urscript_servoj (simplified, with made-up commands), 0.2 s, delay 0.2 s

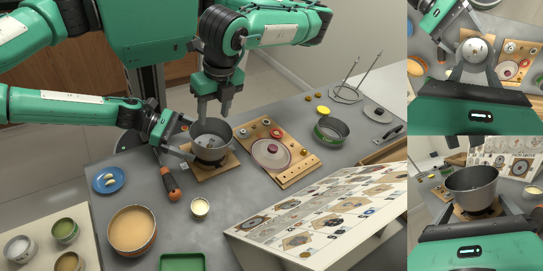R joints 92 44 -122 129 -27 -38 -69, 531 -29 62, 63 73 -25, 76 -65 0, 110. L joints 95 17 -80 94 95 -101 78, 559 1 172, 0 0 -100, -1 100 0, 54. Torso joints 555. Base. Camera 906 -230 550, -58 35 -74, 46 89 6
right: servoj([1.6068, 0.7650, -2.1322, 2.2481, -0.4688, -0.6698, -1.1992])
right: rq_move(0)
left: servoj([1.6502, 0.3054, -1.3956, 1.6419, 1.6598, -1.7640, 1.3619])
left: rq_move(131)
set_torso([0.555])
set_base([0.000, 0.000, 0.0000])

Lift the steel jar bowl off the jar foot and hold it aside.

right: servoj([1.6201, 0.6731, -2.1260, 2.1713, -0.4383, -0.6761, -1.1658])
left: servoj([1.6562, 0.3025, -1.3826, 1.6370, 1.6662, -1.7781, 1.3622])
set_torso([0.548])
set_base([0.000, 0.000, 0.0004])
